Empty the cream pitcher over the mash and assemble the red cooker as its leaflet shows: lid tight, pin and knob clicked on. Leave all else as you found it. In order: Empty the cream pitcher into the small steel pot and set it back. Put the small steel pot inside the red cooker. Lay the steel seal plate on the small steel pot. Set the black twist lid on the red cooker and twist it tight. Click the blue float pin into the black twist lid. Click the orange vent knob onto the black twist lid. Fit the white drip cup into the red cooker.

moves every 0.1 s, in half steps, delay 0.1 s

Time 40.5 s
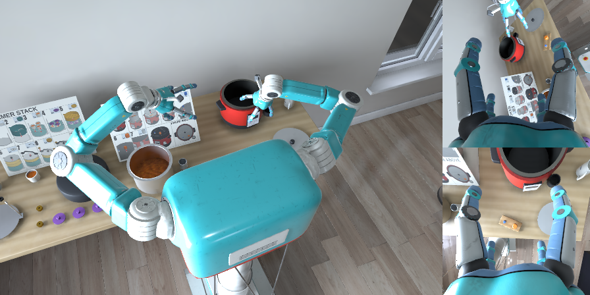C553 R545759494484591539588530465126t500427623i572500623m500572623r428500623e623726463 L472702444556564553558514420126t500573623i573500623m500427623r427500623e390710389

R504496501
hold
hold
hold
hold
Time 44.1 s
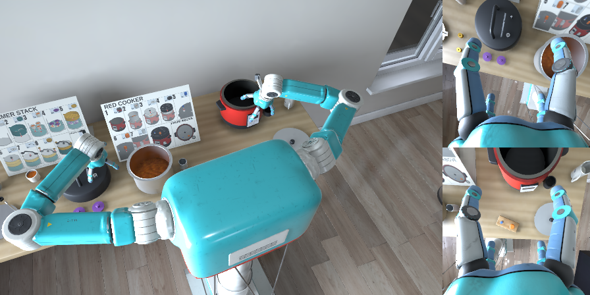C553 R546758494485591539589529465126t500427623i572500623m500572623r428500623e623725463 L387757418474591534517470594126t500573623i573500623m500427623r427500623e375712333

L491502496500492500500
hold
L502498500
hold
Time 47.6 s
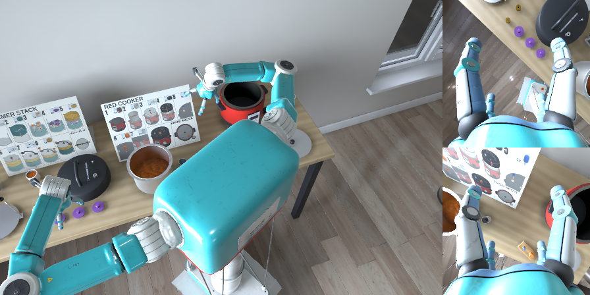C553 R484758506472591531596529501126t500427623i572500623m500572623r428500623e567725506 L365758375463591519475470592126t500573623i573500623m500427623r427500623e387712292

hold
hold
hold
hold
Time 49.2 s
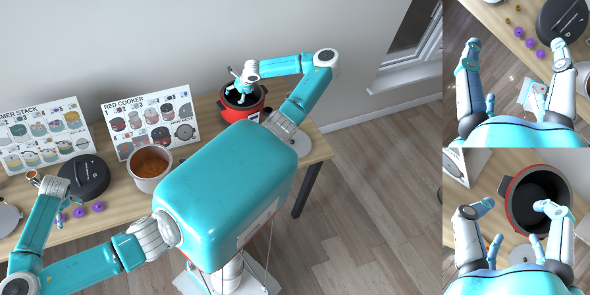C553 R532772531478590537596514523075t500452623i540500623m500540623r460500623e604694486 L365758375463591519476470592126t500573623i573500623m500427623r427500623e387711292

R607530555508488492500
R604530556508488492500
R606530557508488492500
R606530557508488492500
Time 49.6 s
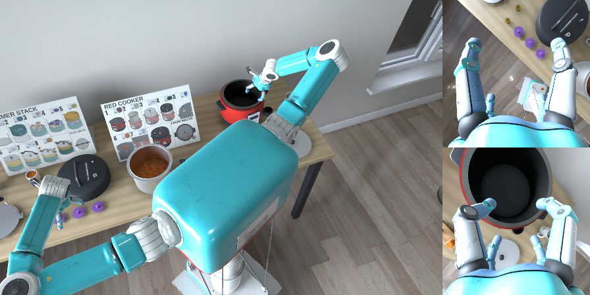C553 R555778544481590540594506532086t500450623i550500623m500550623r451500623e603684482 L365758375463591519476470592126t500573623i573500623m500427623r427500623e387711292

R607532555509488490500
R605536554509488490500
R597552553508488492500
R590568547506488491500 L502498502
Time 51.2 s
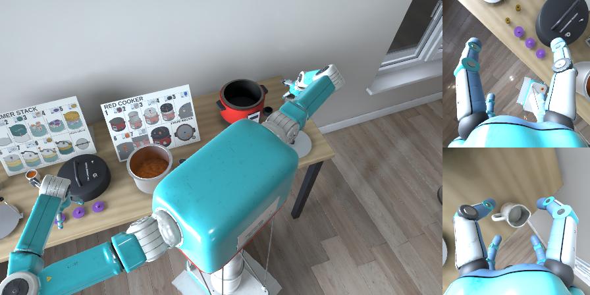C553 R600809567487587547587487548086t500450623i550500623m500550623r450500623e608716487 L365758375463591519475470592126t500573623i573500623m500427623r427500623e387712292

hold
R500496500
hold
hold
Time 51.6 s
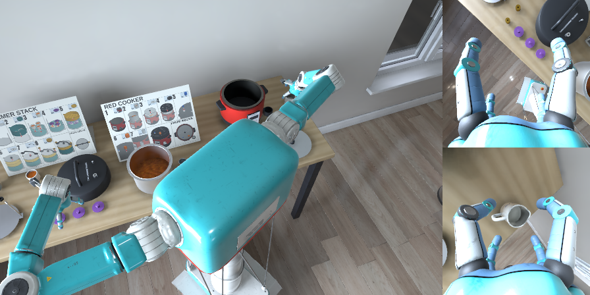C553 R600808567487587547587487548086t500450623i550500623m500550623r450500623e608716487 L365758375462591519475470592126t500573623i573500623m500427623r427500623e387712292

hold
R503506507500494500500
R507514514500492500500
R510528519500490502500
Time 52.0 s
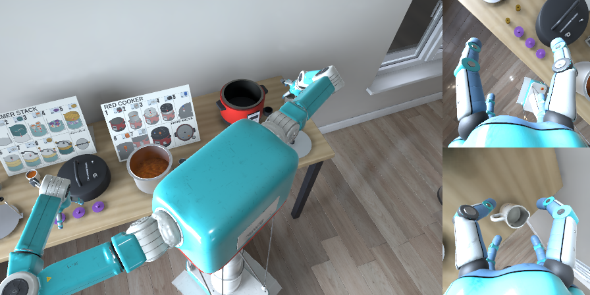C553 R601810569485587547585487551086t500450623i550500623m500550623r450500623e608720487 L365758375463591519475470592126t500573623i573500623m500427623r427500623e387712292

R508534520500490500500
R503540515500494500500
R497538514
R496538509
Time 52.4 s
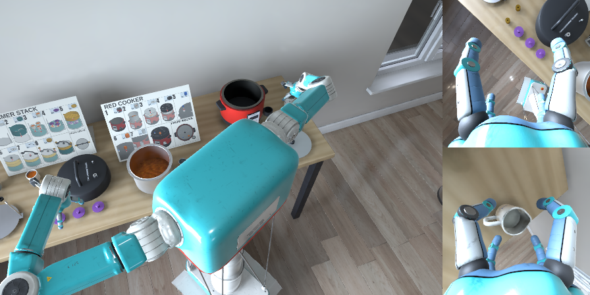C553 R602819572483587545583488555086t500450623i550500623m500550623r450500623e604733488 L365758375463591519475470592126t500573623i573500623m500427623r427500623e387711292

R496536509
R498532508
R499526506
R500512502
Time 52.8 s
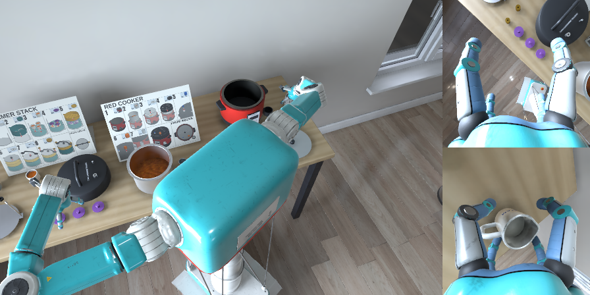C553 R601826574483587545583488555086t500450623i550500623m500550623r450500623e598742489 L365758375462591519475470592126t500573623i573500623m500427623r427500623e387711292

R498502500
hold
hold
Rt500505500i496500500m500496500r504500500
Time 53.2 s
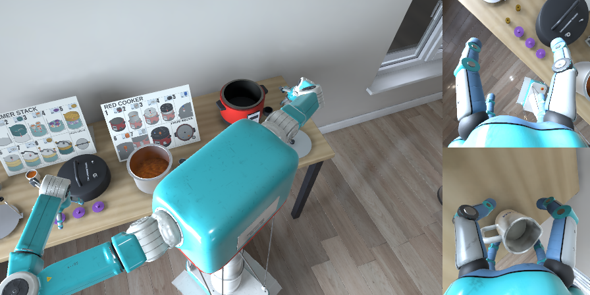C553 R601827574483587546583488555086t500450623i550500623m500550623r450500623e598743489 L365758375462591519475470592126t500573623i573500623m500427623r427500623e387711292

Ri495500500m500495500r505500500
Rt500505500i495500500m500495500r505500500
Rt500504500i495500500m500495500r505500500
Rt500504500i495500500m500495500r505500500
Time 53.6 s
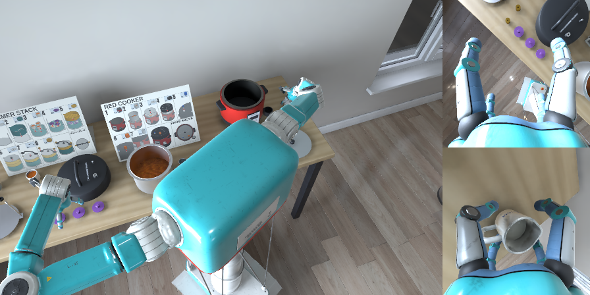C553 R601827574483587546583488555075t500456623i545500623m500545623r455500623e598743489 L365758375462591519475470592126t500573623i573500623m500427623r427500623e387711292

Rt500505500i495500500m500495500r505500500
Rt500505500i495500500m500495500r499500500
Rt500505500i495500500m500495500r499500500
Rt500505500i495500500m500495500
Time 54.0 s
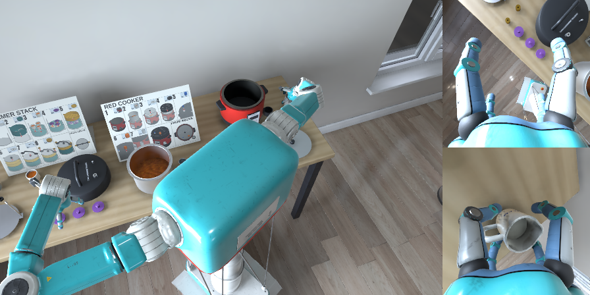C553 R601827574483587546583488555063t500462623i539500623m500539623r457500623e598743489 L365758375462591519475470592126t500573623i573500623m500427623r427500623e387712292

Rt500505500i495500500m500495500
Rt500506500i495500500m500495500
Rt500506500i495500500m500499500
Rt500506500i495500500m500501500
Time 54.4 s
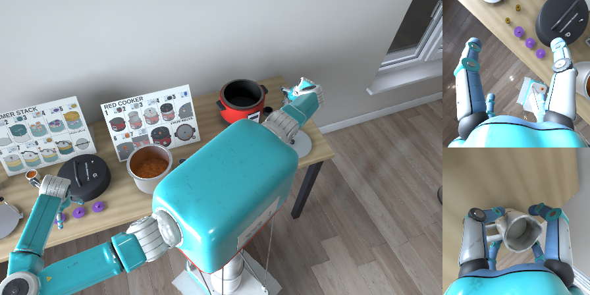C553 R601827574483587546583488555052t500469623i533500623m500535623r457500623e598743489 L365758375462591519475470592126t500573623i573500623m500427623r427500623e387712292

Rt500506500i495500500
Rt500501500i495500500
Rt500502499i498500499m500497499r502500499
Rt500511496i485500495m500482495r517500497
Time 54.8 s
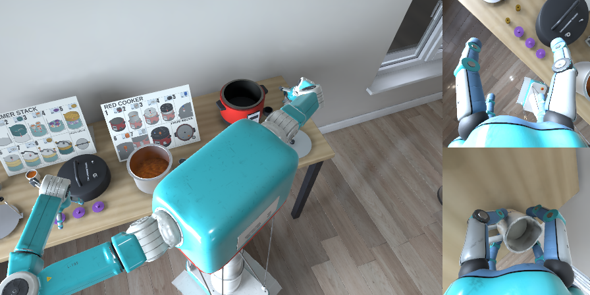C553 R601827574483587546583488555051t500472624i530500623m500537623r457500623e598743489 L365758375462591519475470592126t500573623i573500623m500427623r427500623e387711292

Rt500521490i472500486m500469488r531500491
R502496498t500526486i465500480m500462482r538500485
R502486498i467500482
R502472498i469500484
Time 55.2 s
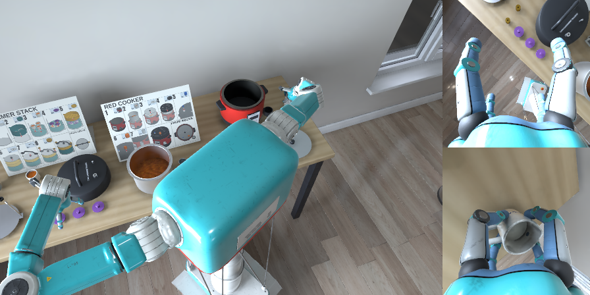C553 R601826574483587545583488555046t500475622i526500621m500535623r460500623e598743489 L365758375463591519475470592126t500573623i573500623m500427623r427500623e387711292

R500448498t500523488r537500485
R495426495i470500484
R486412491
R472410488498502502500
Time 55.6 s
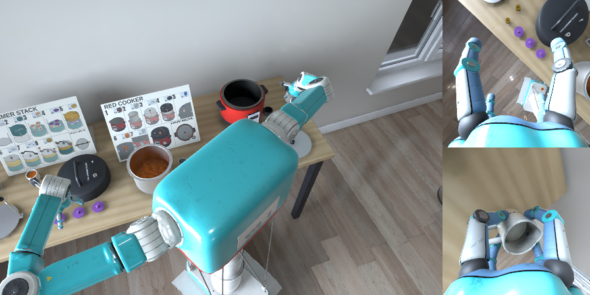C553 R599812573483587546583487555046t500476622i526500621m500535623r460500623e605726488 L365758375462591519475470592126t500573623i573500623m500427623r427500623e387712292

R455412482
R444416477496502501500
R436416475496502501500
R434418475498502502500
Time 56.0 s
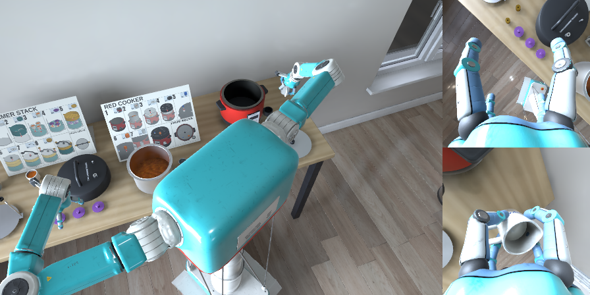C553 R587794569483588544584489554046t500476622i526500621m500535623r460500623e606706488 L365758375462591519475470592126t500573623i573500623m500427623r427500623e387712292

R434420475498502502500
R430424474495504503500
R422434472495504503500
R415446468495504503500
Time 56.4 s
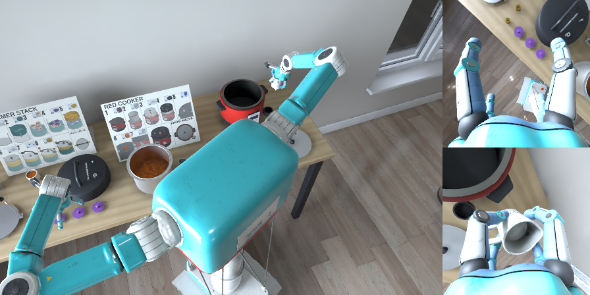C553 R572779564483589542585492552046t500476622i526500621m500535623r460500623e605693485 L365758375462591519475470592126t500573623i573500623m500427623r427500623e387712292

R409462467495504503500
R405476466496504501500
R401484465496504501500
R401484465495504503500i470501484m499462481r537501485
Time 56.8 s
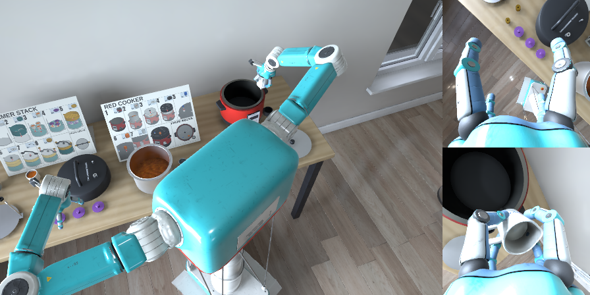C553 R551774557483590540587494549046t500476622i526500621m500535623r460500623e604695487 L365758375462591519475470592126t500573623i573500623m500427623r427500623e387712292

R402484463495504503500i470501485m499462481r537501485
R404486460495504503500
R408488454495504503500i471501485m499462482r537501485
R409490449496504501500i470501484m499462481r537501484
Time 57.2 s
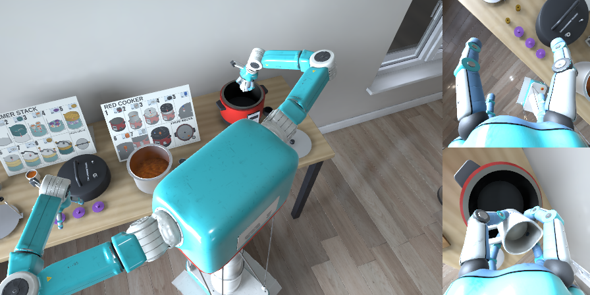C553 R530772548483591537588498547046t500476622i526500622m500535623r460500623e599705493 L365758375462591519475470592126t500573623i573500623m500427623r427500623e387711292

R412494443496504501500i470501484m499462481r537501484
R415498440495504503500i471501485m499462482r537501485
R421500433i471501485m499462481r537501485
R424502429496502501500i471501485m499462481r537501485
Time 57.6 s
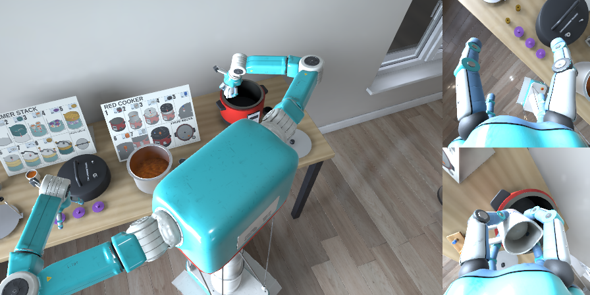C553 R511773535483592535590500544046t500476622i526500622m500535623r460500623e590716499 L365758375462591519475470592126t500573623i573500623m500427623r427500623e387711292

R427504426496504501500i471502485m499462481r537502485
R429506422496504501500i471502485m499462481r537502485
R432508421496504501500i471502485m499462481r537502485
R431506423495504503500i471502485m499462481r537502485
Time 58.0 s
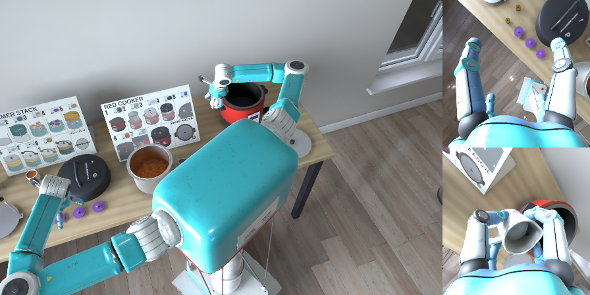C553 R495775519484593532591502541046t500476622i526500622m500535623r460500623e576726504 L365758375462591519475470592126t500573623i573500623m500427623r427500623e387711292

R431506423495504503500i471502485m499462481r537502485
R432506421i471502485m499462481r537502485
R432508421496502501500i471502485m498462481r537502485
R431508423496504501500i471502485m498462481r537502485
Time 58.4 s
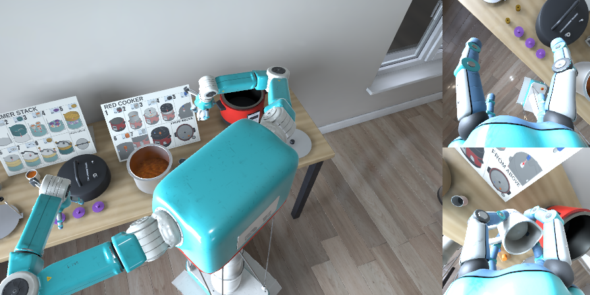C553 R480778503483594530592504539046t500476622i526500622m500535623r460500623e557735505 L365758375462591519475470592126t500573623i573500623m500427623r427500623e387711292

R431508423496504501500i471502485m498462481r537502484
R432506421496504501500i471502485m498462481r537502484
R433506423496504501500i471502485m498462481r537502484
R433508423495504503500i471502486m498462481r537502485
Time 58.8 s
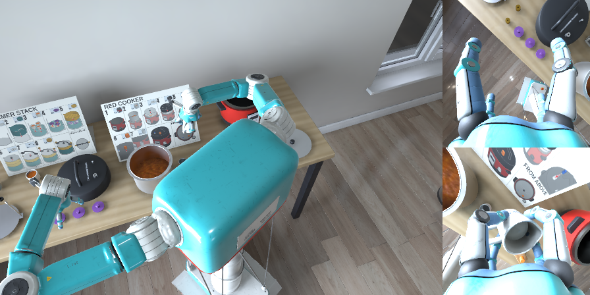C553 R464780486484595527593506535046t500476622i526500622m500535623r460500623e537741502 L365758375462591519475470592126t500573623i573500623m500427623r427500623e387711292

R432508421495504503500i471502486m498462481r537502485e410498473
R432508421496502501500t500522489i471502486m498462481r537502485e410488471
R431506423496502501500i471502485m498462481r537502484
R434508421496504501500i471502485m498462481r537502484 L500496498
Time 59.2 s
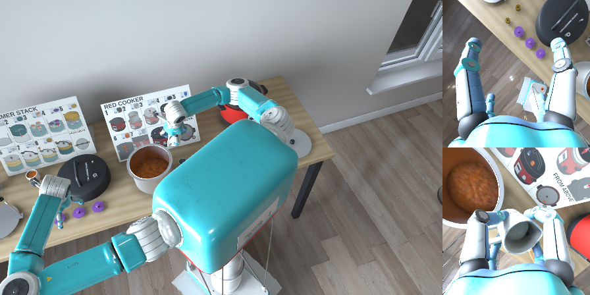C553 R449783470483595525594508533046t500475622i526500622m500535623r460500623e517741494 L365758375463591519475470592126t500573623i573500623m500427623r427500623e387712292

R434508421496504501500i471502485m498462481r537502484
R431506423495504503500i471502485m498462481r537503484
R431506423495504503500i471503485m498462481r537503484
R433508423i471503485m498462481r537503484
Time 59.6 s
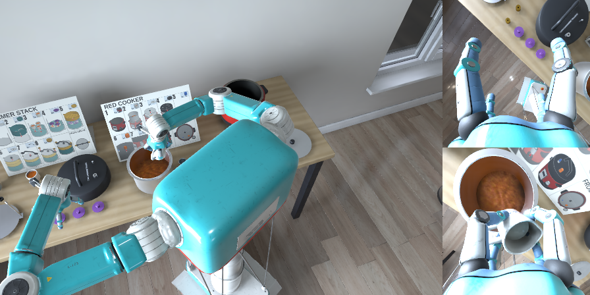C553 R433785453483596522595510529046t500475622i526500622m500535623r460500623e501742481 L365758375462591519475470592126t500573623i573500623m500427623r427500623e387712292

R438506429498502502500i471503485m498462481r537503484
R448504439496504501500i471503486m498462481r537503485
R463502457i471503486m498462481r537503485
R480500473i471503485m498462480r537503484
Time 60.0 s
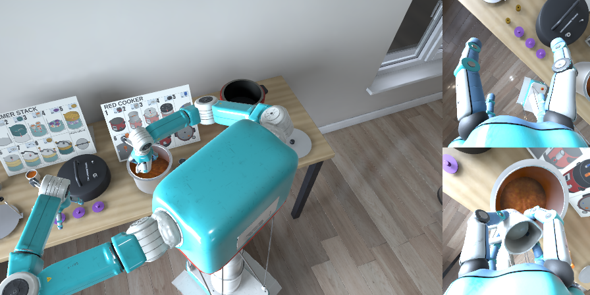C553 R422787440484597520596511527046t500475622i526500622m500535623r460500623e490740469 L365758375462591519475470592126t500573623i573500623m500427623r427500623e387712292

R491498488500500502500i471503485m498462480r537503484
Ri471503485m498462480r537503484
Ri471503486m498462481r537503484
Ri471503486m498462481r537503484
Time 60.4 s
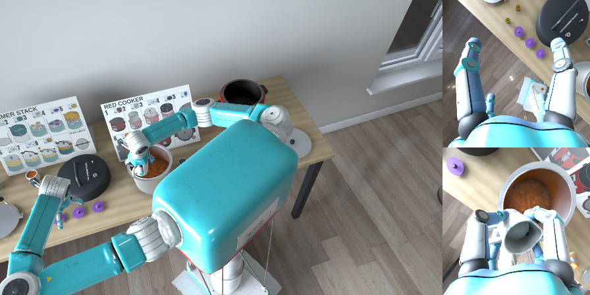C553 R420788439483596520596511527046t500475622i526500622m500535622r460500623e489740467 L365758375463591519475470592126t500573623i573500623m500427623r427500623e387712292

Ri471503486m498462481r537503484
Ri471503485m498462480r537503484
R502496498i471503485m498462480r537503484
Ri471503486m498462480r537503484
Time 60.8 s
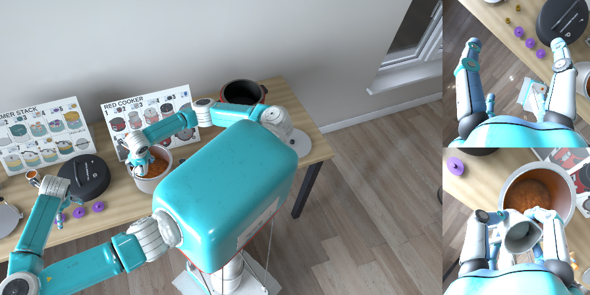C553 R420788439483596520596511527046t500475622i526500622m500535622r460500623e489740467 L365758375463591519475470592126t500573623i573500623m500427623r427500623e387712292

R502496498i471503486m498462480r537503484
Ri471503486m498462480r537503484
Ri471503486m498462480r537503484
Ri472503486m498462481r537503484
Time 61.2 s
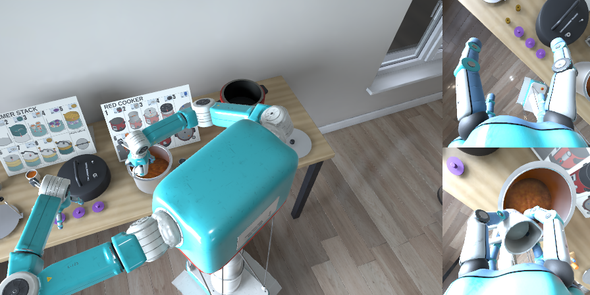C553 R420788439483596520596511527046t500475622i526500622m500535622r460500623e489740467 L365758375463591519475470592126t500573623i573500623m500427623r427500623e387712292

R502496498496500501500i472503486m498462481r537503484
R502496500489500504500i472503486m498462480r537503484e512516509
R500494502477498509500i472503486m498462480r537503484
R497492503463498516500i472503486m498462480r537503484
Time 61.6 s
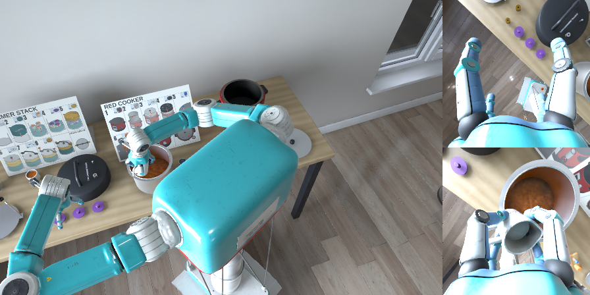C553 R420788439480597512595517526046t500475622i526500622m500535622r460500623e492743469 L365758375463591519475470592126t500573623i573500623m500427623r427500623e387712292

R497492505454498522500i472503486m498462480r537503483
R501494506447498525500i472503486m498462480r537503483
R501496504450498523500i472503486m498462480r537503483
R503498503456500521500t500522490i472503486m498462480r537503484
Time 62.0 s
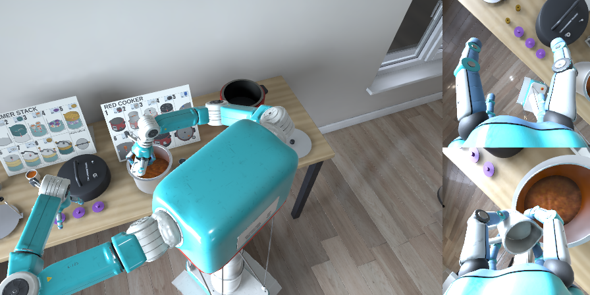C553 R419787440463590477590541516046t500475622i526500622m500535622r460500622e504753477 L365758375463591519475470592126t500573623i573500623m500427623r427500623e387712292

R503498503463500518500i472503486m498462480r537503483
R503496505470500516500i472503486m498462480r537503483
R503496503475500513500i472503486m498462480r537503483
R503498503477500513500i472503486m498462480r537503483
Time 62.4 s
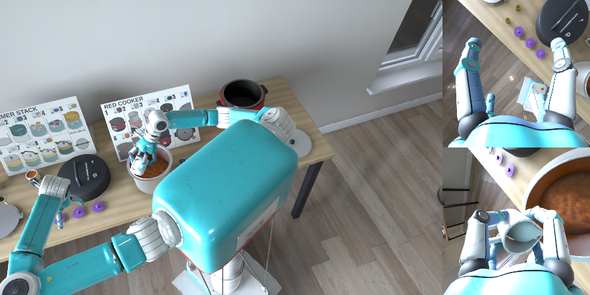C553 R420787440452577458584554504046t500475623i526500622m500535622r461500622e513761479 L365758375463591519475470592126t500573623i573500623m500427623r427500623e387712292

R503498503477500513500i472503486m498462481r537503484
R503498505477500511500i472503486m498462481r537503484
R505498505477498511500i472504486m498462480r537503483e523528487
R505498505477498511500i472504486m498462480r537503483
